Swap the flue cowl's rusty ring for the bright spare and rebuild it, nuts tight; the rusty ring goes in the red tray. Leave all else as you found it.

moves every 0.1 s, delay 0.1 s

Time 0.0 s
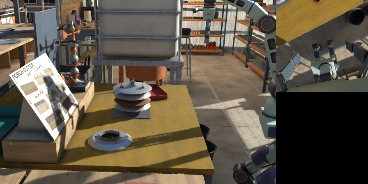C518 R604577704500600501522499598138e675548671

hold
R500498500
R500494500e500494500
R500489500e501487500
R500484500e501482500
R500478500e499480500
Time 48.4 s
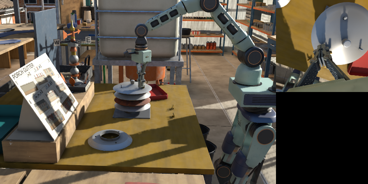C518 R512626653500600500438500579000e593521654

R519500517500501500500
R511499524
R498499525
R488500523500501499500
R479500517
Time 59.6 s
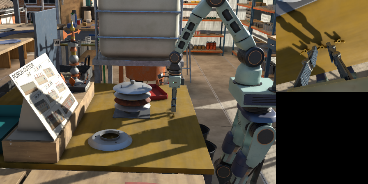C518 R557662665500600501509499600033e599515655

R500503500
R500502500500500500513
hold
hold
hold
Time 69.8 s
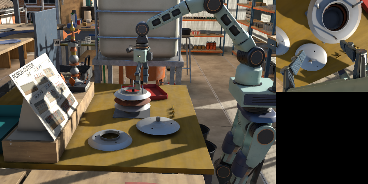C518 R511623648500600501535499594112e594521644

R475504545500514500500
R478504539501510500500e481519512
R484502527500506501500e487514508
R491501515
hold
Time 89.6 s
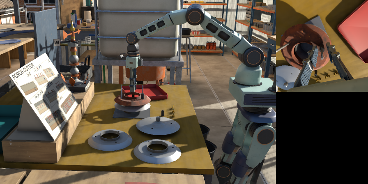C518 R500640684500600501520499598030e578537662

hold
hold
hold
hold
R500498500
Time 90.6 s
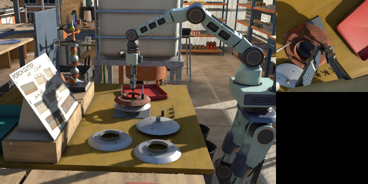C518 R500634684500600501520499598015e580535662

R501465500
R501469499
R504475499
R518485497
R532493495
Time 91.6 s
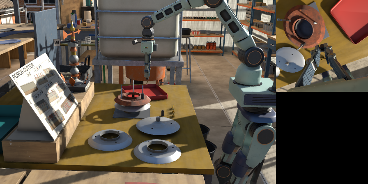C518 R522620681499600501520499598015e600515659

R534538494
R528542496500500500500
R523545497
R517546498
R512544498
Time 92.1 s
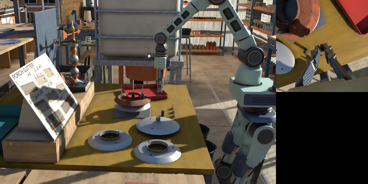C518 R539642679500600501520499598015e602513659

R506534499
R502521500
R500510500
hold
hold
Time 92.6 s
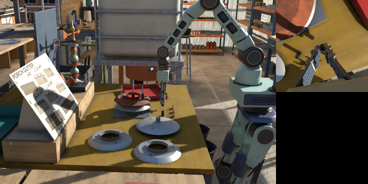C518 R542657678500600501520499598015e595519660

hold
R500503500e497503496
R500508500
R500510500
R500509500
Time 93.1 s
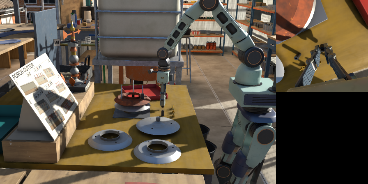C518 R542660678500600501520499598015e594520659

R500507500
R500506500
hold
R500501500500500500515
hold
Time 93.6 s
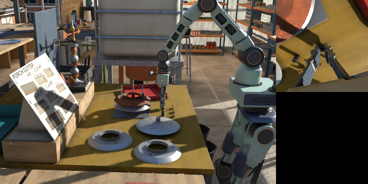C518 R542662678500600501520499598015e591522659

hold
hold
hold
hold
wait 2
R500499500
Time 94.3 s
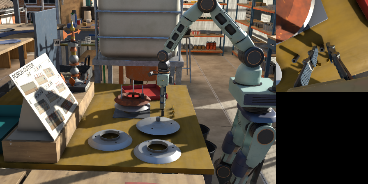C518 R542663678500600501520499598030e591522659

R500493500
R499484499
R497470498
R494460496500498500500
R489455493500496500500
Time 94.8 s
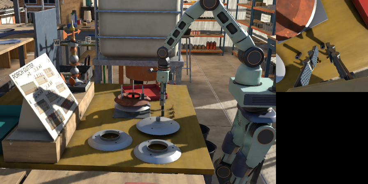C518 R542655678500600501520499598030e595518658

R483455489500495499500
R478458486500495499500
R474460483500495500503
R471464481500495500500
R468468479500494500500
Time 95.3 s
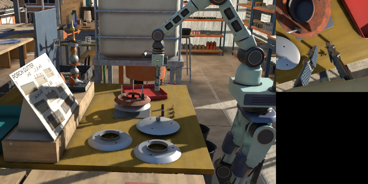C518 R532632671499600501512499599033e604512655

R464476478500495499500
R465485478500496500500
R474497483
R484504490
R493505496
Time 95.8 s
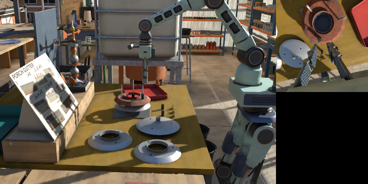C518 R515621660500600501504499600033e597518652

hold
hold
hold
R500508500500499500496
R500518500
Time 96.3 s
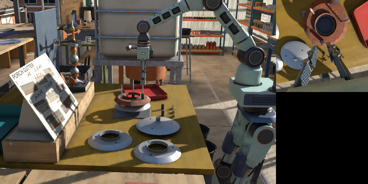C518 R514622659500600501504499600033e595519651

R500529500
R500535500
R500532500
R500522500
R501513500
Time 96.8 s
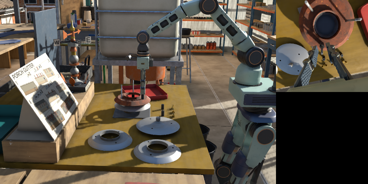C518 R513636659500600501503499600029e590524651

R500506500
hold
hold
R500500500499500500478
hold
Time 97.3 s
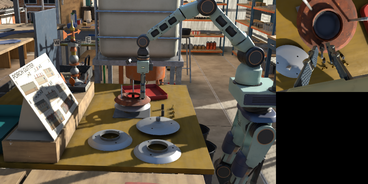C518 R514640659500600501503499600029e589525651

hold
hold
hold
hold
R500499500
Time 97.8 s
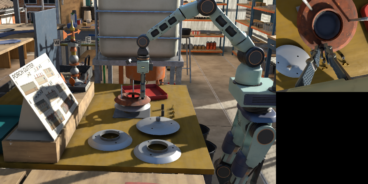C518 R514640659500600500503500600015e589525651

R500492500
R500484500
R500474500
R500466500
R500463500
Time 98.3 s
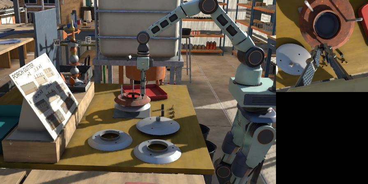C518 R514634659499600500503500600015e591522652

R500463500
R501466500
R504471501
R513484503
R522500505501501499500
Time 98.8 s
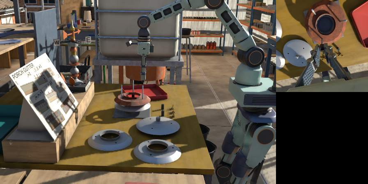C518 R514615659499600500503500600015e598517652

R529519507
R531533507500502500500e512492498
R530542507
R528544507500502500500
R526546506500502500500
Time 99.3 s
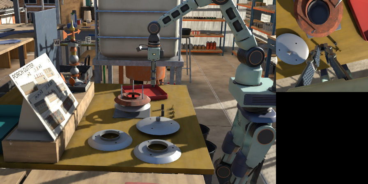C518 R529626663500600500506500600015e604512652

R524547505500502500500
R521547505500502500500
R516544505
R510534503500501500500
R504521501
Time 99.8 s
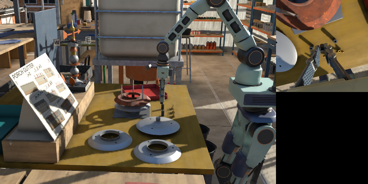C518 R541651666500600500509500600015e599516654

R501510500
hold
hold
hold
hold
R500504500
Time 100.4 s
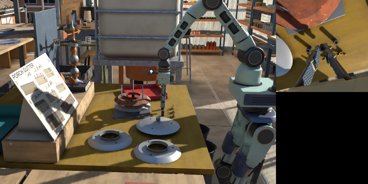C518 R542657666500600500510500600015e596518654

R500508500
R500510500
R500509500
R500507500
R500505500
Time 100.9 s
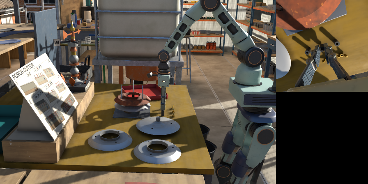C518 R542661666500600501509499600015e593520654

R500503500
R500502500500500500515
hold
hold
hold
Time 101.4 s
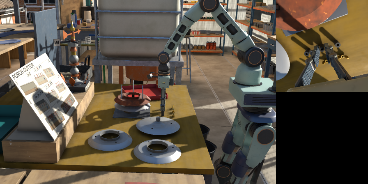C518 R542662666500600501509499600024e592521654

R501498500
R501493500
R500485500500500500515
R498471500500502500500
R496459500500504500532
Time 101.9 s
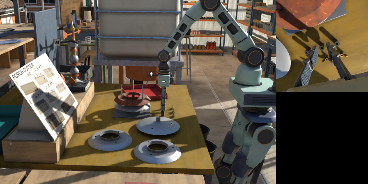C518 R542659666500600500510500600032e594519654

R492453500500506500500
R488452500500509499529
R482454501500512499500
R476457501500513500534
R467463501500513500500
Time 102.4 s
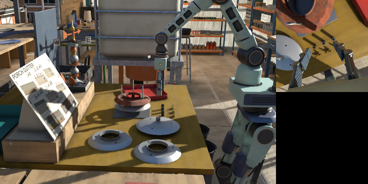C518 R537635666500600500523500597082e605511653

R460471502500512499517
R454483502500513499500
R451494503500513500500
R451504503500510501500
R455508503500508501500
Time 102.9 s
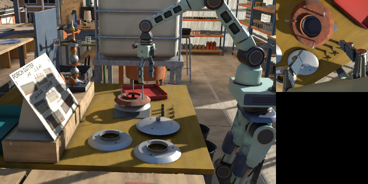C518 R515621667500600501546499589112e595519652

R466508502
R479505502500502501500
R490502501
hold
hold
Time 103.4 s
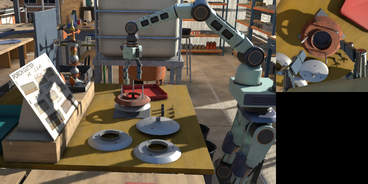C518 R499624668500600501553499585112e583531653

hold
R500505500500500500497
R500512500500500500496
R500522500
R500528500
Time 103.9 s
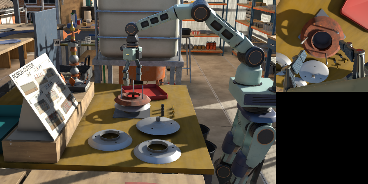C518 R499627668500600501553499585108e582532653

R500531500e492511496
R500531500
R500524500
R501516501
R500508500
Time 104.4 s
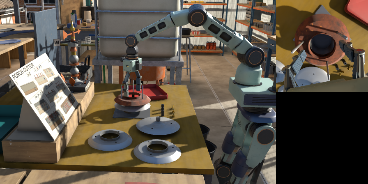C518 R499642668500600501553499585108e579537652

R500505500
hold
hold
R500500500500500500471
hold
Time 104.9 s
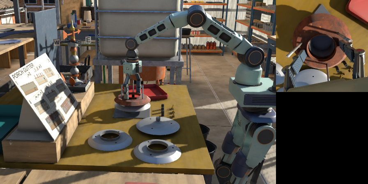C518 R499645668500600501553499585108e578538652

hold
hold
hold
hold
R500498500
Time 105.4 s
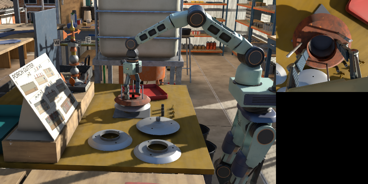C518 R499645668500600501553499585092e578538652

R500492500
R500483500
R500471499
R500463500
R500461500
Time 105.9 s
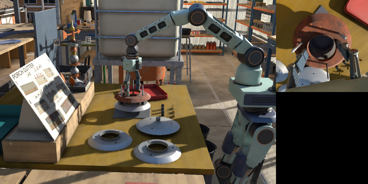C518 R499638668500600501553499585092e580535652

R500462500
R500462500
R501462502
R504467514
R506472528
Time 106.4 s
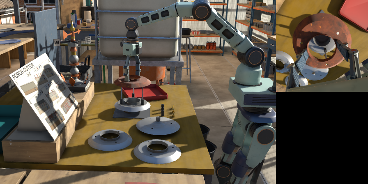C518 R500618668500600501553499585092e584529653

R509482541
R511491548
R512501551
R512507552
R512513551
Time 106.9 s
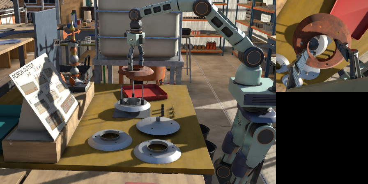C518 R504610690500600500553500585092e587526662

R511517549
R511520548
R510522547
R510525546
R510527544501499501500e493514520
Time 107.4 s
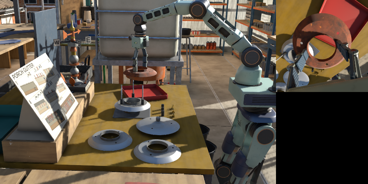C518 R510620717500600500553500585092e585530675

R510530542
R510532539
R508536535
R506537528
R503531516
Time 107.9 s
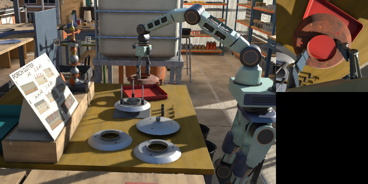C518 R515637739500600501552499585092e581540687

R501521506500500500500
R501509501
hold
hold
hold
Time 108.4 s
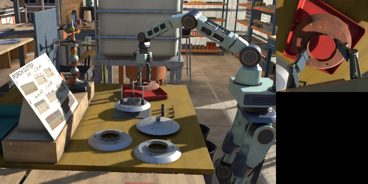C518 R516648744500600501552500585092e579546691

hold
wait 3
R501498500
hold
hold
hold
